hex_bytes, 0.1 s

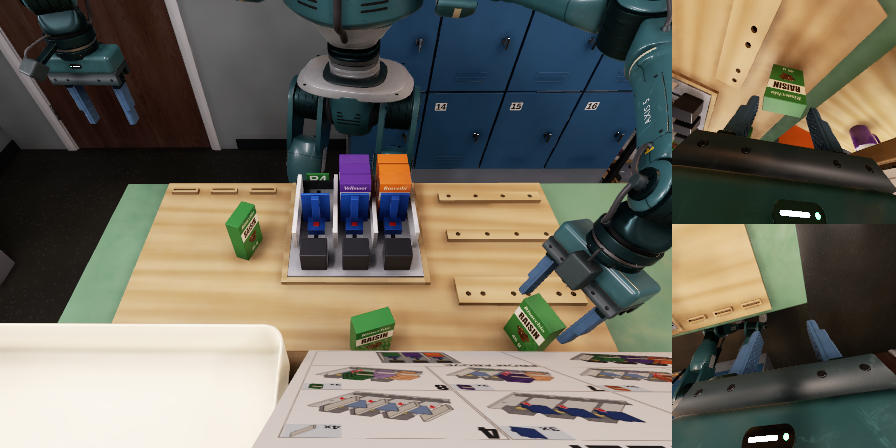R -407 404 603, -1 100 1, -100 -1 4, 62. L 282 481 253, -25 97 -9, 35 0 -94, 67. Base. Camera 1447, -1 76 65, 100 1 0

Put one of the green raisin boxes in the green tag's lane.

8008008008008008007007FC7FD81580080080063D800800800
